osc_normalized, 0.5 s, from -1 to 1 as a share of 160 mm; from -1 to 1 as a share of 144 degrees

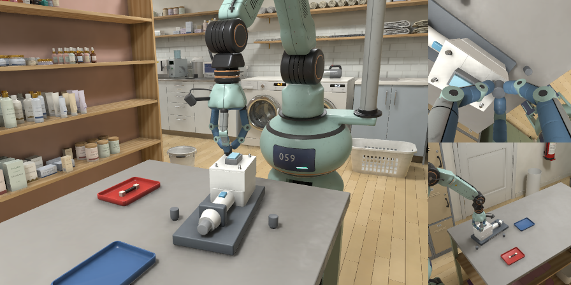R 431 -60 934, 1 0 -100, -97 -26 -1, 15, tips 0 -17 146, 13 7 145, -12 8 145. Base. Camera 1120 284 1145, -85 -47 -26, -48 88 -3

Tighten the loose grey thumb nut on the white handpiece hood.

[-0.002, 0.003, 0.011, 0.001, -0.001, 0.201, 0.67, 0.000, -0.054, 0.016, 0.051, 0.031, 0.015, -0.040, 0.030, 0.014, 0.000, 0.000, 0.000]
